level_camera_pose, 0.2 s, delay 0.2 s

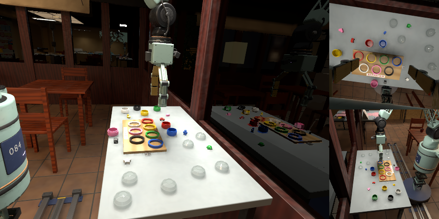R -16 213 779, 0 100 0, 23 0 -97, 176. Base. Camera 385, 2 31 95, 100 -7 0
R496553445500600500523500403176 B500500500

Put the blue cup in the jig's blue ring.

R504565448500600501523501403113
